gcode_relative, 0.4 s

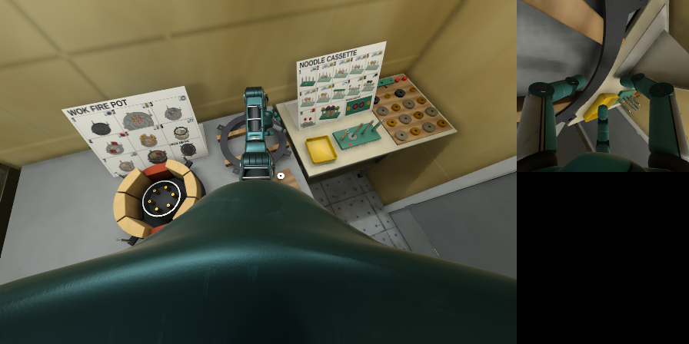R 620 -97 67, 23 -65 -73, 24 -68 69, 61, tips 0 -39 153, 33 19 152, -33 19 153. Base. Camera 90 -1 752, 41 -1 -91, -2 -100 0

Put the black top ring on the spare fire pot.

G91 G1 X6.2 Y-17.2 Z-20.3 A0.0 B0.0 C0.5 S61.0
